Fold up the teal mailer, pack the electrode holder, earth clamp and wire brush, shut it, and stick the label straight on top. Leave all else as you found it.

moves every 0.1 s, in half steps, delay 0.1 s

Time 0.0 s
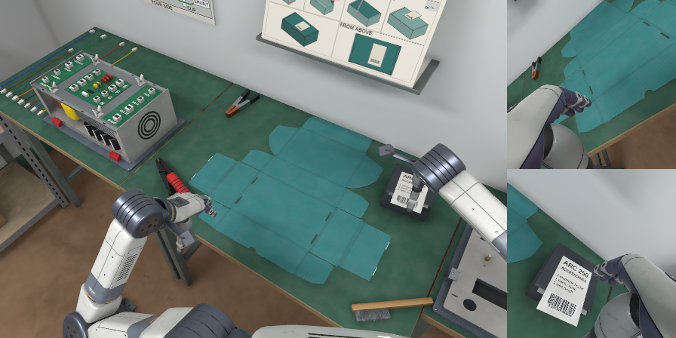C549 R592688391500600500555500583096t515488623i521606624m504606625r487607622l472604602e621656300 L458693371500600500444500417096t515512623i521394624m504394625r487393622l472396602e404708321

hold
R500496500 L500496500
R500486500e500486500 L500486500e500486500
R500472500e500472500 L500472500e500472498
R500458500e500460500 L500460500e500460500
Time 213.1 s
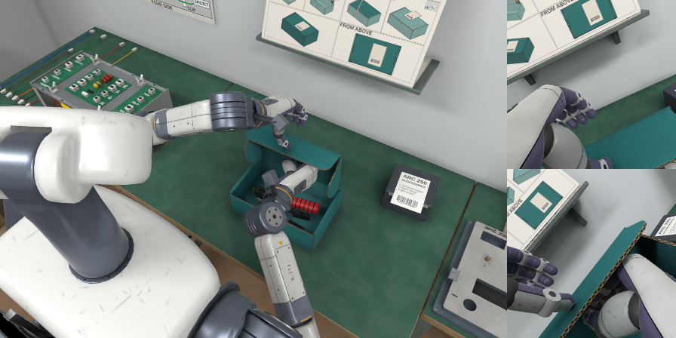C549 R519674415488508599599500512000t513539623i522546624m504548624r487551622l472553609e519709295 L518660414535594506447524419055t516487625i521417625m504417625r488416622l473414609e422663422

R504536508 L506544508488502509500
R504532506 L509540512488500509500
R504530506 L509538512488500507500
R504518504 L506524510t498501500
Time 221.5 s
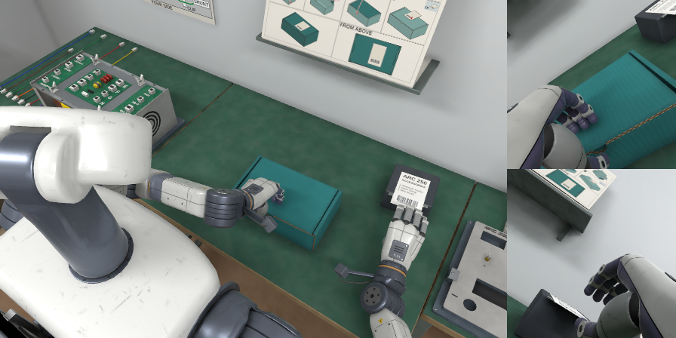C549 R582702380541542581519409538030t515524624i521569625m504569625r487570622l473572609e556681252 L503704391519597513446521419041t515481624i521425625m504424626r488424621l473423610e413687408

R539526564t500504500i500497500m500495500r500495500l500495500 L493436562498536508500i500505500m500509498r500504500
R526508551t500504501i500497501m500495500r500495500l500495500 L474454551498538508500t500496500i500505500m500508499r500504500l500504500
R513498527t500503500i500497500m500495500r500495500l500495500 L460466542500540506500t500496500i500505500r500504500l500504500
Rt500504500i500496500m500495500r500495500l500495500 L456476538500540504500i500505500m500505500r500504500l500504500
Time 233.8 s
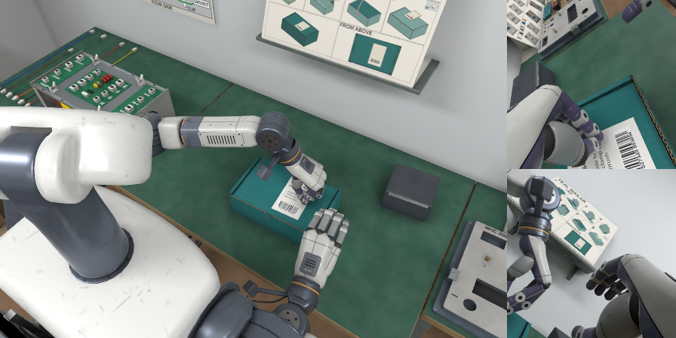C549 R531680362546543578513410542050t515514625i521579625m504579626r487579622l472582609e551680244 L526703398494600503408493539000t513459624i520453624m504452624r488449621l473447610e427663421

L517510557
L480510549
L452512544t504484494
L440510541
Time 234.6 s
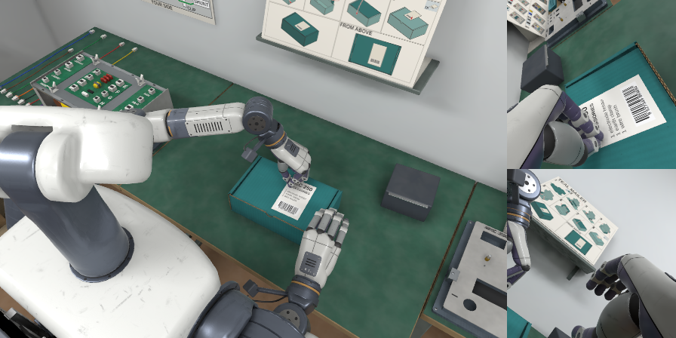C549 R532681362546543578513410542050t515514625i521579625m504579626r487579622l472582609e552680244 L516702409495600503408494539000t512458624i520453624m504451624r488449621l473447610e418661424

L459510442
L461508442
L470508455
L485506477i500509496m500504499r500504500l500504500
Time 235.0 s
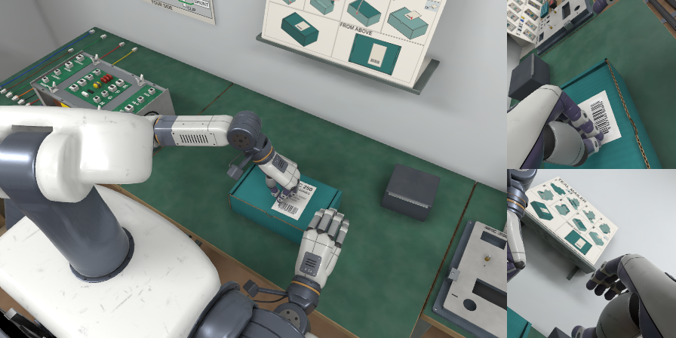C549 R531681362546543578513410542050t515514625i521579625m504579626r487579622l472582609e552680244 L509703398494600503408494539000t512458624i520453624m504452624r488449621l473447610e411663424

Li500506497m500502499r500500501l500500499
Lt504489496i500503498m500501499r500499500
Lt504484494i498508497m501504499r500502500l500502500
Lt504486495i499507497m501502499r500501500l499502500
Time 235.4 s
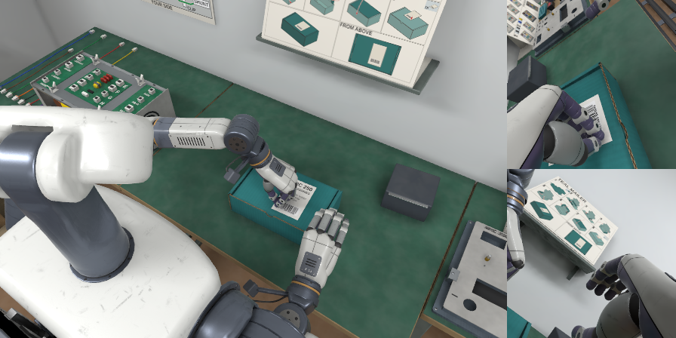C549 R531681362546543578513410542050t515514625i521579625m504579626r487579622l472582609e551680244 L507703396494600503408493539000t513458624i521452625m504451624r488449622l473448609e410664424

Lt504486495i499506498r500499500l500499500
R500502502 Lt504485494i499507497m500503498r500498500
hold
hold
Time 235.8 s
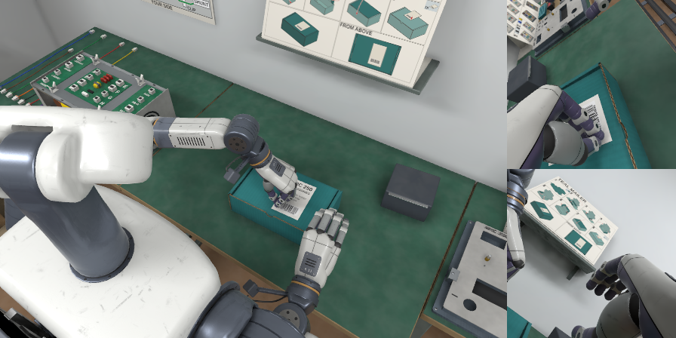C549 R531681362546543578513410542050t515514625i521579625m504579626r487579622l472582609e551680244 L507703396494600503408493539000t513457623i521452625m504451624r487449622l473447609e410664424

R500500500 Lt504485494
hold
Rt500494500i500506500m500506500r500506500l500506500 L498502502t504486495i499506497m500502499r500499500
Rt500482500i500518500m500518500r500517500l500516497 L490474504t503501501i500491502m500489503r499487503l497488503
Rt501475499i500525499m500524500r500526500l500521493 L478442511500496500500t502532504i502467504m498463505r499467505l496470502
Rt500479498m500521500 L453434528500490496500t500548502i501453502m499450502r500454501l498457496
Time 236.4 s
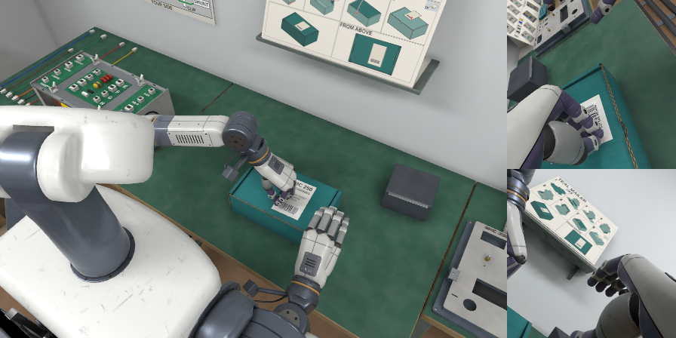C549 R531681363546543578513410542071t515504625i521590626m504590626r487590622l472593608e551681244 L506699397494600503408493539000t513457624i521447626m504446626r487443624l471441611e409663424

L426448545498482492500t501551498i500454497m501460499r501457497l502462491
Ri500503499m500504499 L411458558498478490500i499471495l503478492
Ri500501500 L409464560498478490500m501489497l502490495
L411466560496478490500e381466481
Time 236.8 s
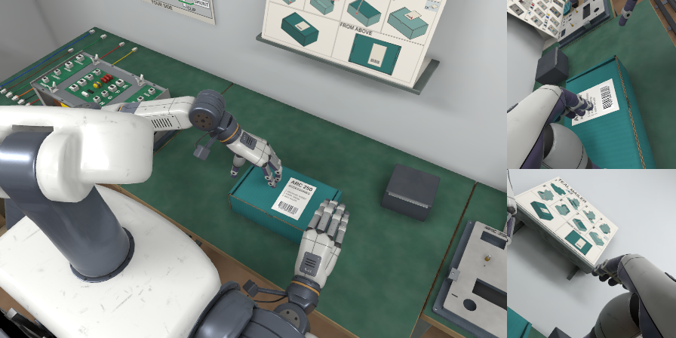C549 R531681363546543578513410542096t515488623i521605624m504606625r487606622l473603603e551680244 L491688407500600501403499526095t515509624i521399626m504400627r487395623l472398604e392657426

L411466560498476490500r500499499e383458473
L409466560498476492500e386454465
L416468554498478492500
L448480536498486494500
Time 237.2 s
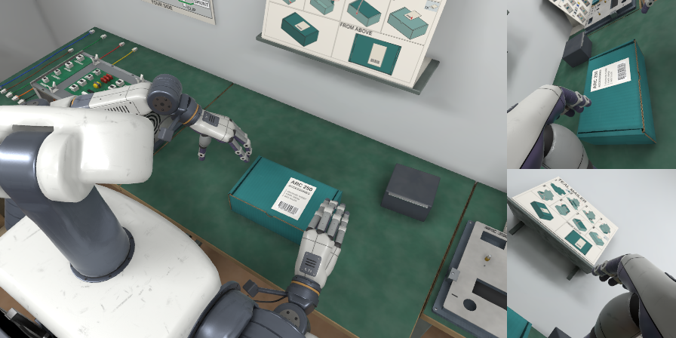C549 R531681362546543578513410542096t515488623i521606624m504606625r487606622l473603603e551680244 L472680419507600500401507509096t515512623i521394624m504394625r487394621l472396602e367649420

L483494513
hold
hold
hold
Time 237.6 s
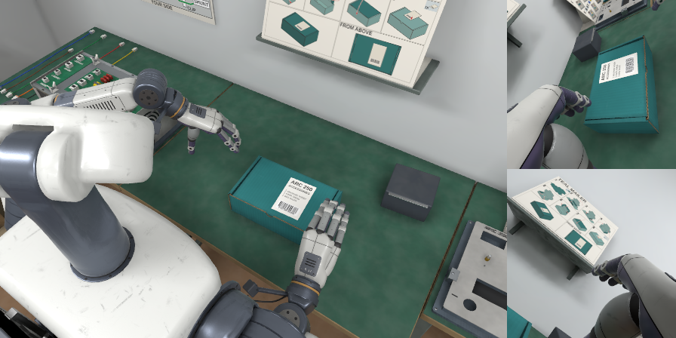C549 R531681362546543578513410542096t515488623i521606624m504606625r487606622l473603603e551680244 L468679422509600499401509505096t515512623i521394624m504394625r487393621l472396602e359645417

hold
L498500500
R498500500 L498500500
hold
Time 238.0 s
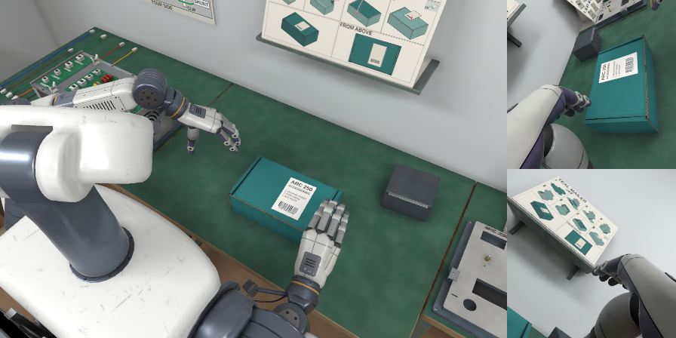C549 R531681362546543578513410542096t515488623i521606624m504606625r487606622l473603603e551680244 L467679422509600500400509505096t515512623i521394624m504394625r487393621l472396602e359645417

hold
hold
hold
hold
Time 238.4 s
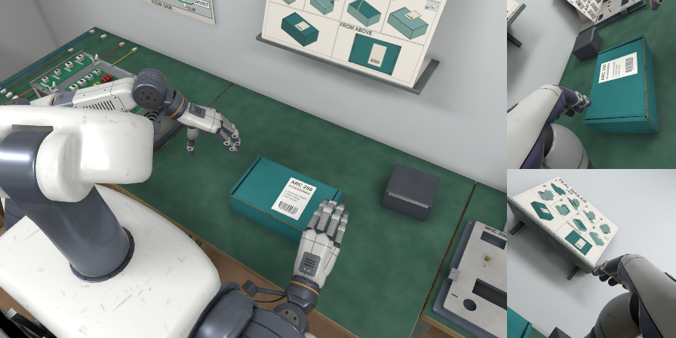C549 R531681362546543578513410542096t515488623i521606624m504606625r487606622l473603603e551681244 L467679422509600500401509505096t515512623i521394624m504394625r487393621l472396602e359645417

hold
hold
hold
hold
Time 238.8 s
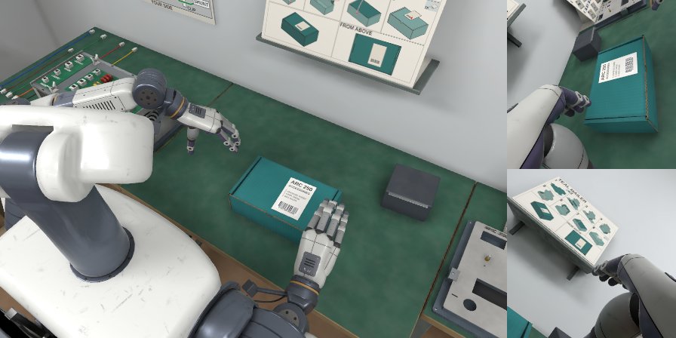C549 R531681362546543578513410542096t515488623i521606624m504606625r487606622l473603603e551681244 L467679422509600500400509505096t515512623i521394624m504394625r487393621l472396602e359645417

done
